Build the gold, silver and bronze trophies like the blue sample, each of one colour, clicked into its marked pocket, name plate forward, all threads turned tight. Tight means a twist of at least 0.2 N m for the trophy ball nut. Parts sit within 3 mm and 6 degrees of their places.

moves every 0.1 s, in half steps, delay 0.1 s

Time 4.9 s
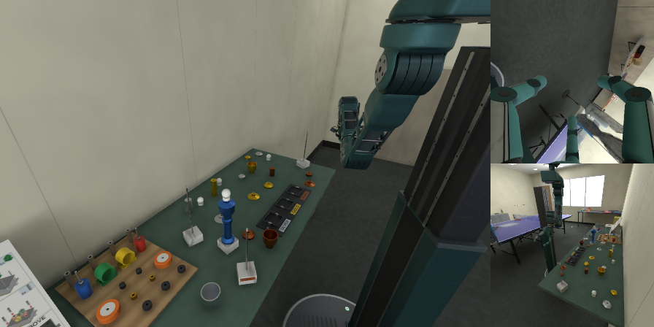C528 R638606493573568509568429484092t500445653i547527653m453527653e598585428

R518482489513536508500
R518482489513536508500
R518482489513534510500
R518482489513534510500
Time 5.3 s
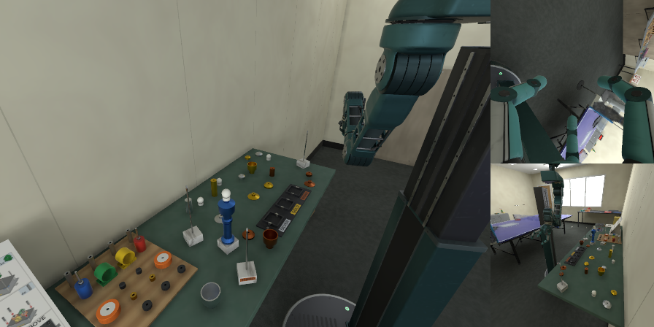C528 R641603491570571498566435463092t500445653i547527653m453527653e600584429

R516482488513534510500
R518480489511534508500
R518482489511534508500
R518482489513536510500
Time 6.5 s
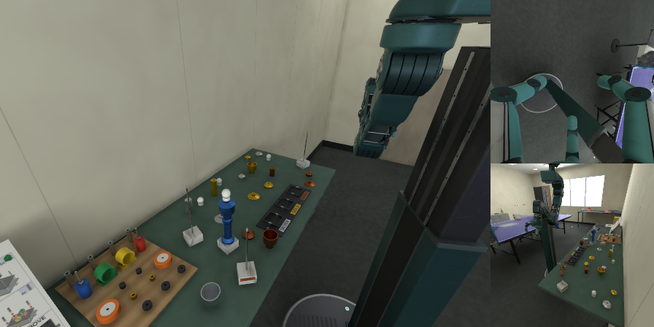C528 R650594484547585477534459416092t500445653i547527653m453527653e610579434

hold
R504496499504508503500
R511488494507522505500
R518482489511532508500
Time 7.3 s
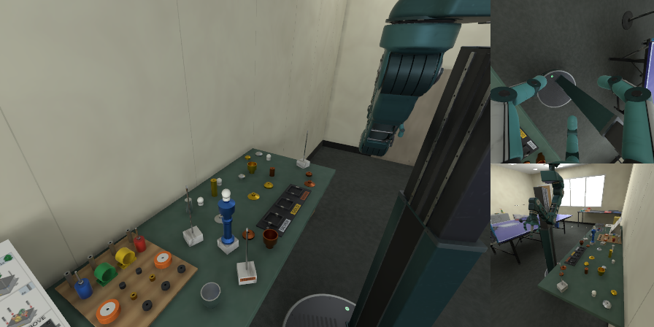C528 R654590481533591475511470405092t500445653i547527653m453527653e615576435

R509488493507520505500
R505494497504512503500
R502498498
hold
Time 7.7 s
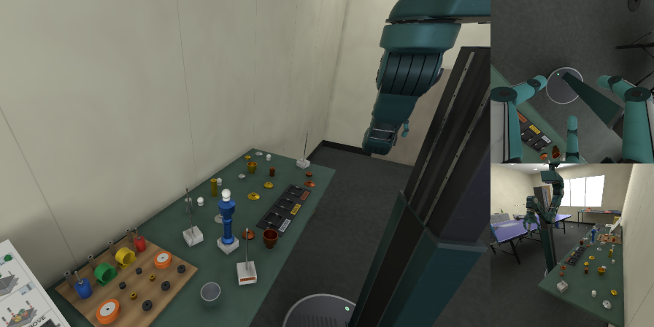C528 R655588480526593475499474403092t500445653i547527653m453527653e617575435

hold
hold
B500500503
B500500510
B500500522
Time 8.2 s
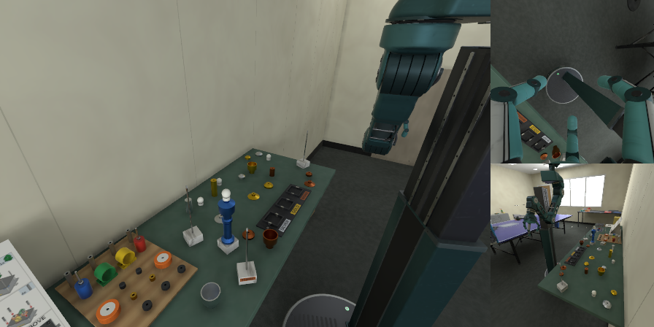C528 R655588480527593475500474403092t500445653i547527653m453527653e617575435

R498498500 B500500534
B500500544
B500500552
R498500500 B500500560
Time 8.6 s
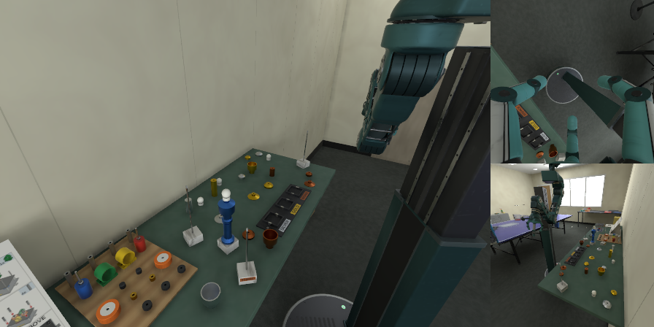C528 R644588484529593478510474404092t500445653i547527653m453527653e613575436

B500500568
B500500574
B500500579
R498500500 B500500582
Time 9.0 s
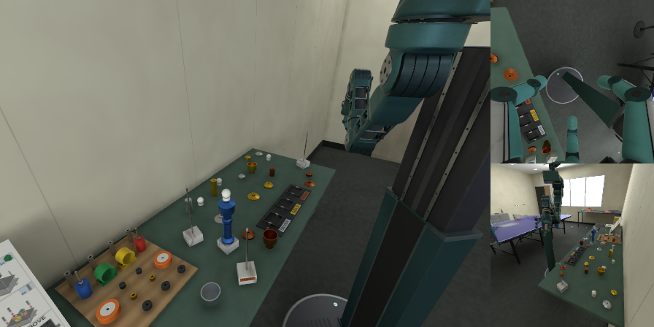C528 R623588489533593484529474408092t500445653i547527653m453527653e602575435

B500500583
B500500583
B500500581
B500500578
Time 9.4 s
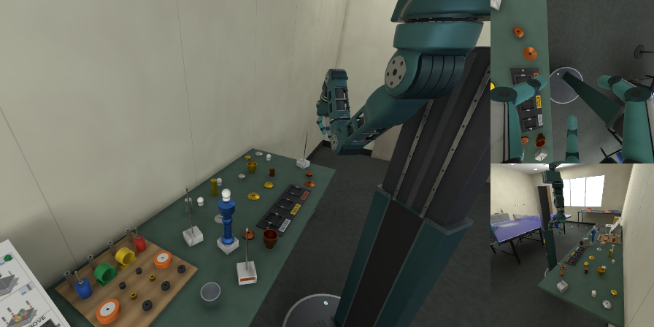C528 R596588489536593492550474418092t500445653i547527653m453527653e589575432

B500500573
B500500568
R502500500 B500500561
B500500552
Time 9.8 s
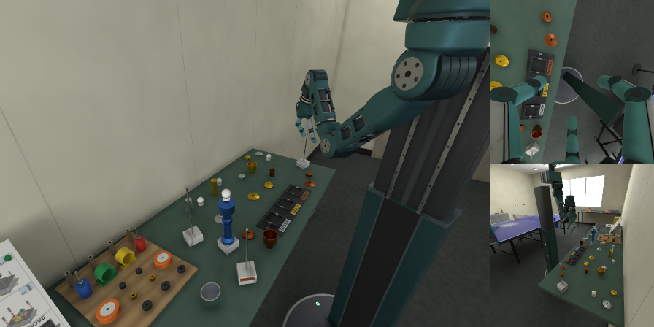C528 R574588483537593500566474430092t500445653i547527653m453527653e579575426

B500500542
R502500500 B500500532
B500500522
B500500511
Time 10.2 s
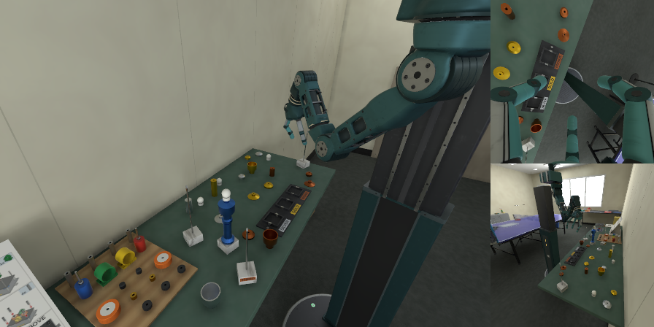C528 R563588479537593504574474438092t500445653i547527653m453527653e573575422

R502500500 B504500503
B515500499
B529500499
B542500499
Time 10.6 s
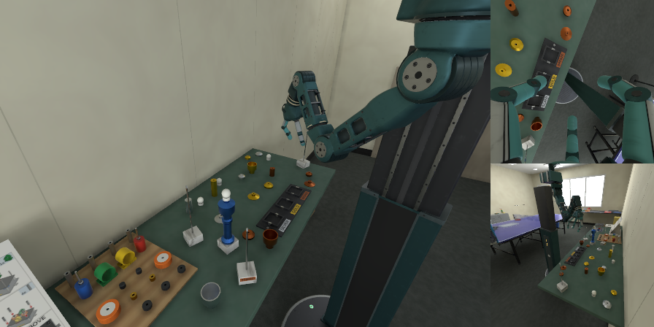C528 R560588477536593504575474439092t500445653i547527653m453527653e571575419

B552500499
B559500500
B563500500
B565500500
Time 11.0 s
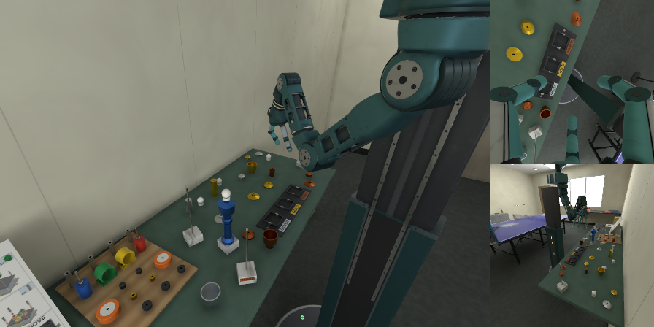C528 R543588460536593505575474439092t500445653i547527653m453527653e556575406

B564500500
B559500500
B550500500
B540500500
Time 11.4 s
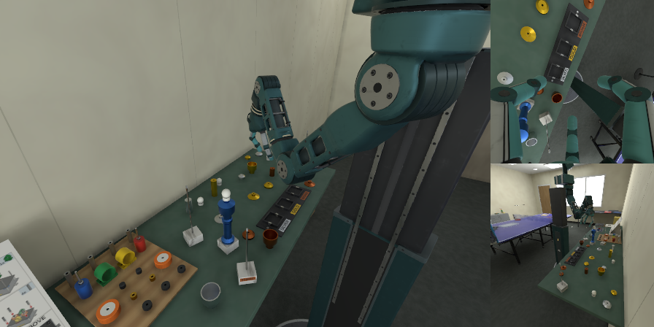C528 R524588443537593505574474439092t500445653i547527653m453527653e537575388

B527500500
B514500500
B503500506
B499500521
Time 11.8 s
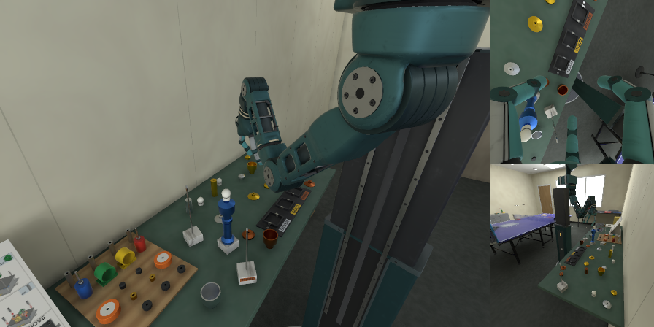C528 R516588436537593505574474439092t500445653i547527653m453527653e527575379

B499500540
R496498497 B500500555
B500500563
B500500563
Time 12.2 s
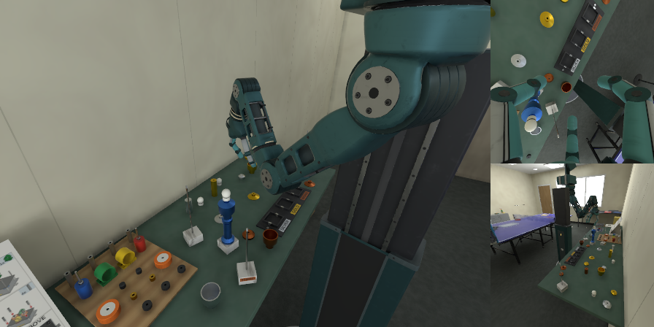C528 R506588431535593509581474448092t500445653i547527653m453527653e524575376

B500500556
B500500542
B500500524
hold
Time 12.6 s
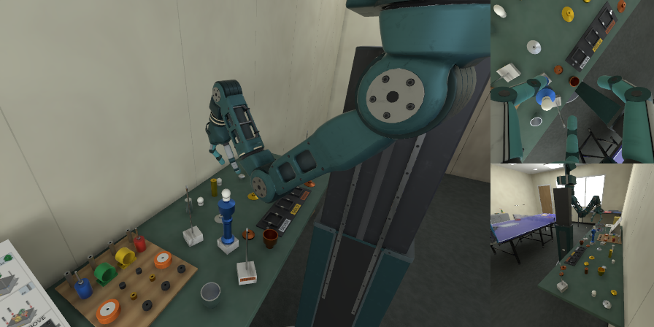C528 R493588420534593514588474461092t500445653i547527653m453527653e518575368

R502502500
hold
R500500500
hold
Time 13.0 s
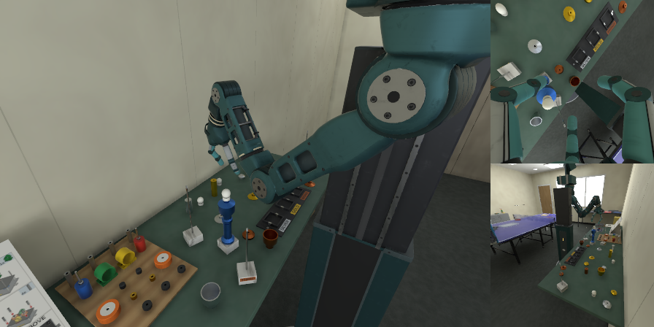C528 R492588420534593514588474461092t500445653i547527653m453527653e518575368

hold
hold
R486506486499496496500
R470514469497492493500
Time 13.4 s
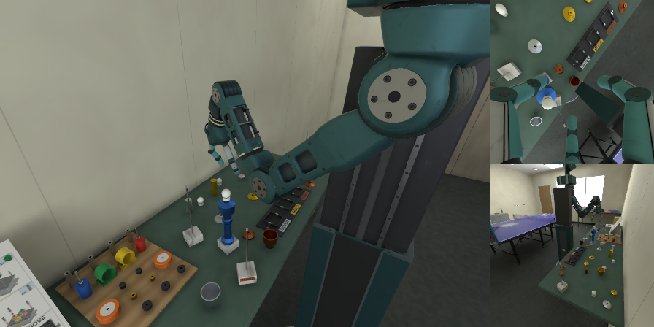C528 R492588420534593514588474461092t500445653i547527653m453527653e518575368

R455524449498488490500
R443530435496484485500
R436534427497482483500
R435536425497480483500
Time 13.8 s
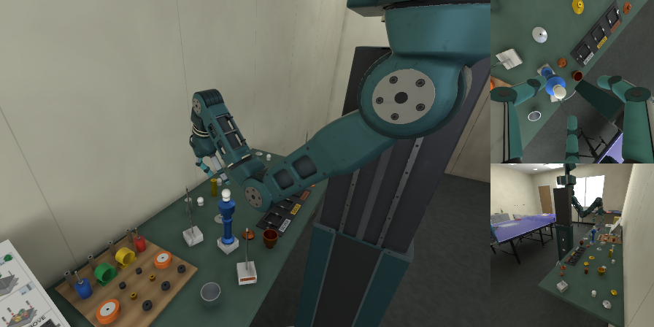C528 R482593409541590516589465471092t500445653i547527653m453527653e513576362

R435540425494480485500
R437542423494480485500
R445550425494482485500
R453558426494484487500
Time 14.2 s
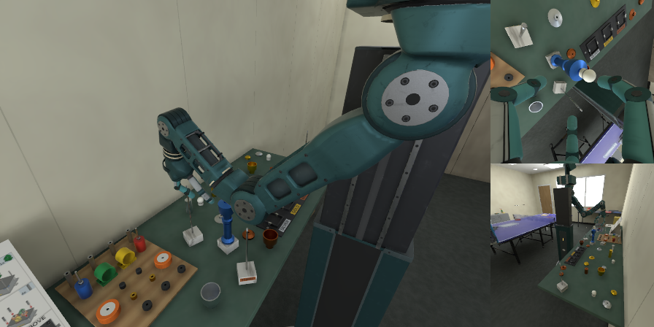C528 R469601393549585519587453485092t500445653i547527653m453527653e507577352

R470570431492486489500
R488578435489488490500
R507586442487490490500
R520590450487492492500
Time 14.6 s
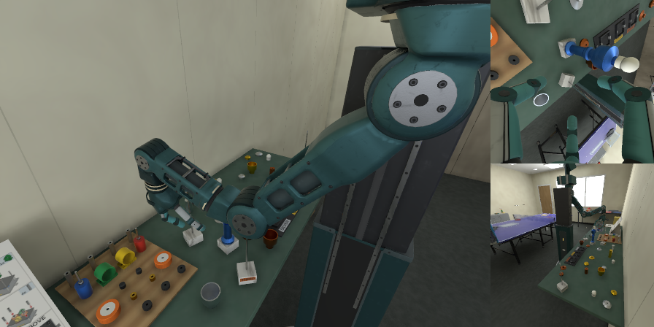C528 R464617379555581519583445496092t500445653i547527653m453527653e505579344

R532592460487494494500
R539594468487496494500
R544592476487496494500
R547590485487498494500
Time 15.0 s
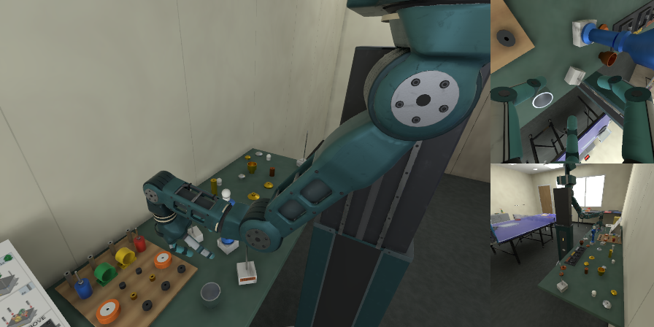C528 R471636371559580514580440505092t500445653i547527653m453527653e511584340

R543580497488498496500
R540566504492498499500
R534546505
R525528506498500500500
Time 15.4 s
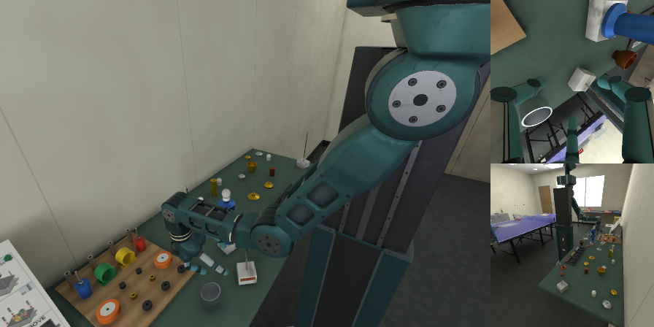C528 R480652370561579509578438511092t500445653i547527653m453527653e518588339

R516514502
R508506501
R502502500
hold
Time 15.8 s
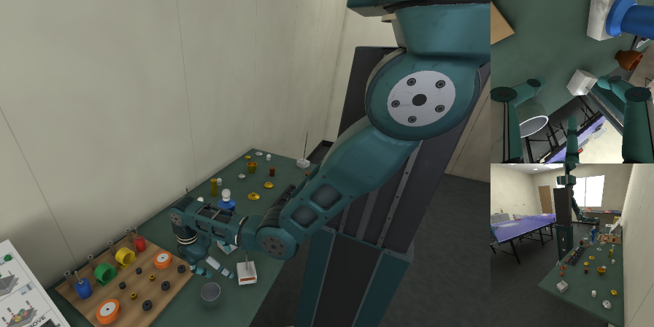C528 R483655370561579509578438511092t500445653i547527653m453527653e520589339

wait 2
Rt500523500
Rt500515505
Rt500526498
Rt500534487
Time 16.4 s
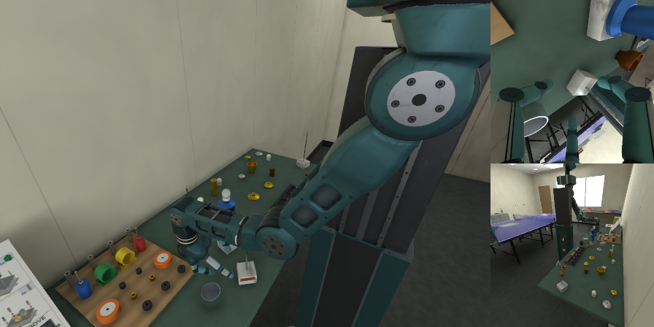C528 R483655370561579509578438511082t500461654i547527653m453527653e520589339

Rt500536483
Rt500531481
Rt500523483
Rt500520483
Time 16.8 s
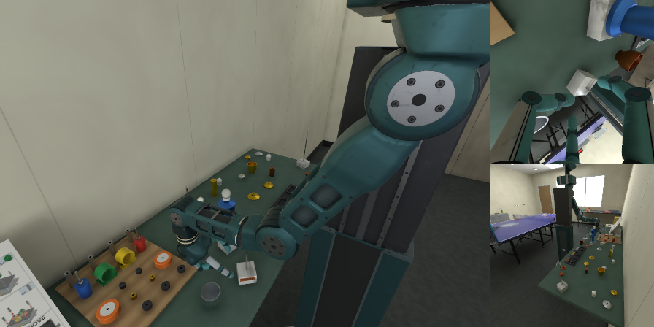C528 R483655370561579509578438511056t500500639i547527653m453527653e520589339

Rt500517485
Rt500515485
Rt500510484
hold
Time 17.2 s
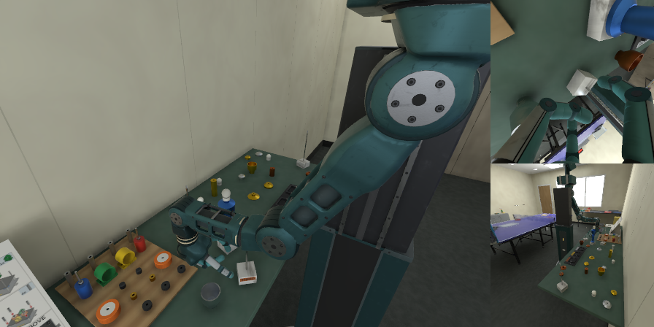C528 R483655370561579509578438511072t500524618i547527653m453527653e520589339

R504502501t500501496
R520510503t500499498
R536522506t500499498
R550530506t500500497
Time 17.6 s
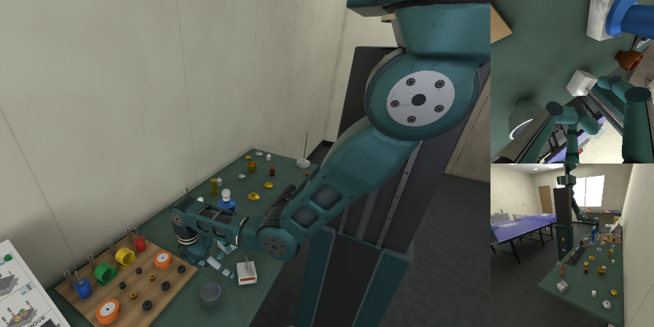C528 R484655371561579509578438511075t500529608i547527653m453527653e522589339

R552530506500498502500t500500496
R546532505
R536532506
R524530504
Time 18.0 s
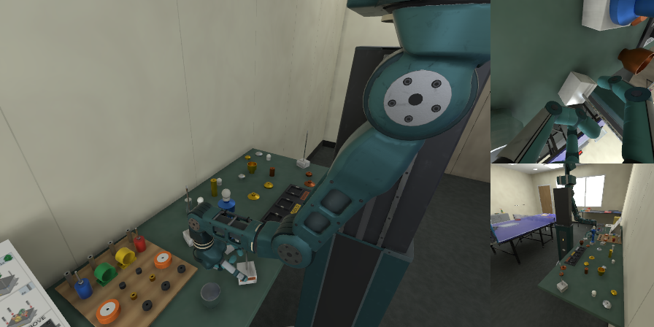C528 R494662372560579509578439512074t500528603i547527653m453527653e530593337

R514526502
R506518501t500500501
hold
Rt500501502
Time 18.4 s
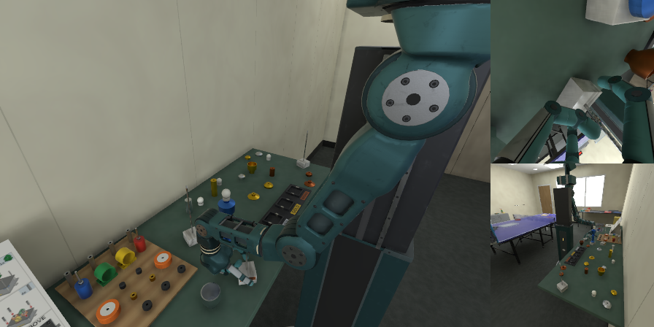C528 R498667372561579509578439512074t500528603i547527653m453527653e531593336

Rt500501502
Rt500501503i492495500m508495500
Ri489494501m511494501
Ri490494501m510494501
Ri490494501m510494501
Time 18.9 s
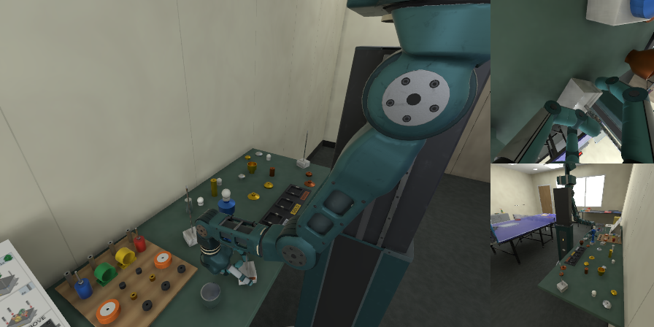C528 R498667373561579509578439512067t500530607i541524653m459524653e531593336

Ri490494500m510494500
Ri489494500m511494500
Ri488493499m512493499
Rt500500499
hold
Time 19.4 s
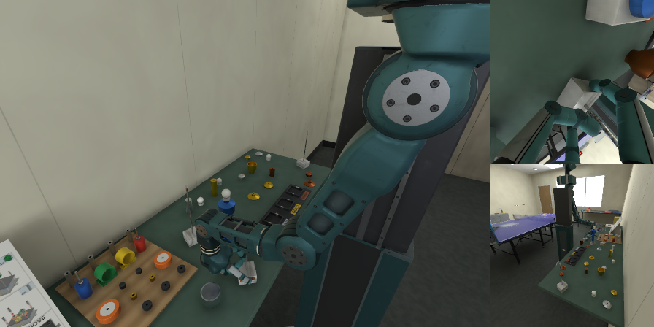C528 R498667372561579509578439512057t500530607i535520655m465520655e531593337

hold
R502480502502498502500
R501456504503496505500
R504426511509494507500
R508404513515492510500
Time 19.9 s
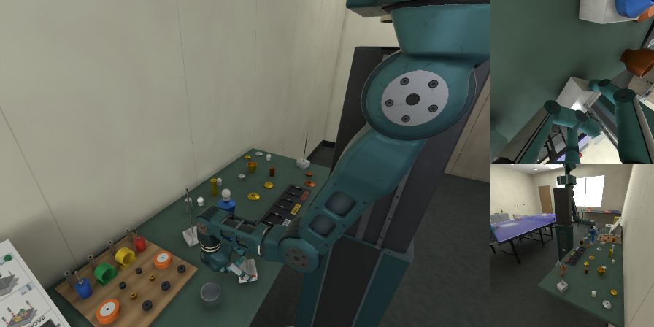C528 R498663373559580511579440512057t500530606i534520656m465520656e533594335

R511392518516490513500
R513390520516490515500
R514390526516490515500
R517394531516490513500
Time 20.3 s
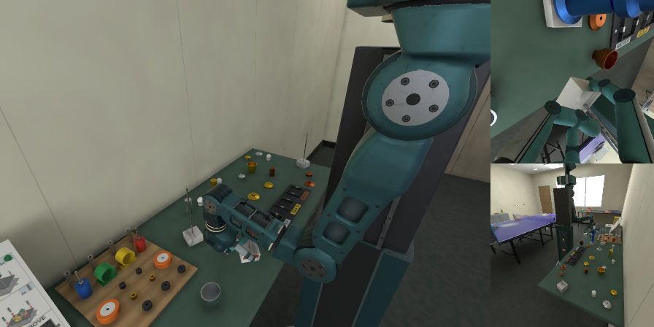C528 R500642377550584523584447512057t500530606i534520656m465520656e541596331

R520398542516492513500
R525406550514494512500
R531416563513498510500
R535428576509500507500
